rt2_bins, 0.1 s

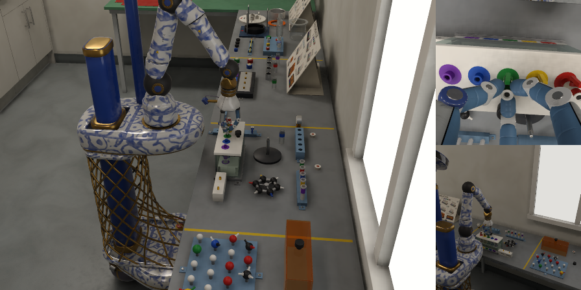R 339 -34 175, -3 -2 -100, 44 90 -4, 9, tips 0 -13 146, 10 5 146, -11 6 146. Base. Camera 520 -1665 1173, -11 83 -55, 99 12 -1

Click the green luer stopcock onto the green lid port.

0 128 128 126 128 128 126 255 128 128 128 128 128 128 128 128 128 128 128 128
